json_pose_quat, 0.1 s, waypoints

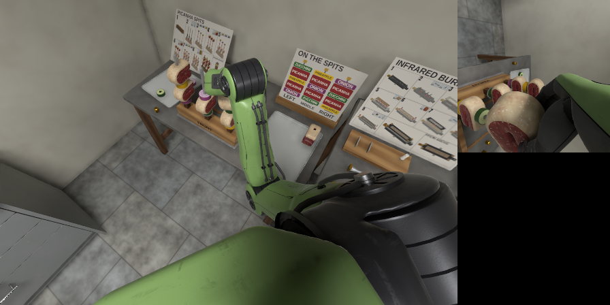R 536 -209 472, 48 -59 -65, 64 74 -21, 47, tips 15 15 124, 21 77 125, 5 77 126, -12 75 121. Base. Camera 114 -26 894, 45 -20 -87, -40 -92 0
{"arm": {"position": [0.536, -0.209, 0.472], "rotation": [0.350, 0.277, 0.864, -0.232], "gripper": 0.047, "thumb": [0.015, 0.015, 0.124], "index": [0.021, 0.077, 0.125], "middle": [0.005, 0.077, 0.126], "ring": [-0.012, 0.075, 0.121]}, "base": [0.000, 0.000, 0.000]}

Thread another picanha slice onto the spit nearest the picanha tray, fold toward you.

{"arm": {"position": [0.533, -0.211, 0.474], "rotation": [0.348, 0.279, 0.864, -0.234], "gripper": 0.033, "thumb": [0.014, 0.028, 0.122], "index": [0.021, 0.069, 0.124], "middle": [0.004, 0.072, 0.124], "ring": [-0.013, 0.075, 0.121]}, "base": [-0.001, 0.000, -0.001]}
